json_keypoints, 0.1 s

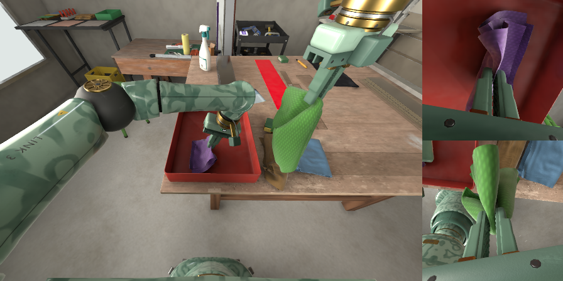R 449 -217 324, -1 0 -100, 33 -94 0, 10. L 509 -1 86, 1 34 -94, 1 94 34, 4. Base. Head 0 50. Camera 183 0 497, 64 0 -77, 0 -100 0
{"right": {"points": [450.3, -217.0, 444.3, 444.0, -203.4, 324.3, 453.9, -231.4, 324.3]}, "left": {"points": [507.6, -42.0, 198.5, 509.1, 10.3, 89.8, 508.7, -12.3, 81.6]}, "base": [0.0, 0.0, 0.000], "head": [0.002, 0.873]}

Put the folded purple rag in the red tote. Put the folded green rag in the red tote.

{"right": {"points": [450.2, -216.8, 444.4, 444.6, -205.2, 324.4, 453.2, -229.3, 324.4]}, "left": {"points": [508.2, -51.0, 189.7, 509.6, -2.5, 79.5, 509.3, -21.4, 73.0]}}
